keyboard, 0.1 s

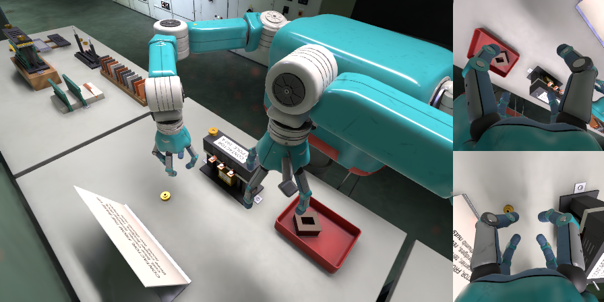R -117 484 440, 0 100 2, 99 0 -15, 45, tips 0 -29 122, 29 0 123, 0 29 123, -29 0 123. L 98 360 277, 0 100 0, -79 0 -62, 110, tips 0 62 123, 62 0 124, 0 -62 123, -62 0 123. Base. Camera 588, 2 70 71, 100 -3 0

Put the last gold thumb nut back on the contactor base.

R> a8 f11 s8 e11 L> x1
